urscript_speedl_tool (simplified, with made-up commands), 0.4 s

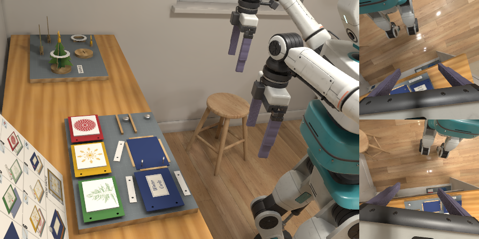R 253 467 1114, 0 100 0, 6 0 -100, 128. L 277 531 758, 0 100 0, 6 0 -100, 128. Base. Camera 792, 7 55 83, 99 -12 0

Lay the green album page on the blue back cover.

right: speedl(in_tool([-0.001, 0.002, 0.000, 0.00, 0.00, 0.00]), a=5)
right: rq_move(0)
left: speedl(in_tool([0.000, 0.001, -0.001, 0.00, 0.00, 0.00]), a=5)
left: rq_move(0)
set_base([0.163, 0.012, 0.386])
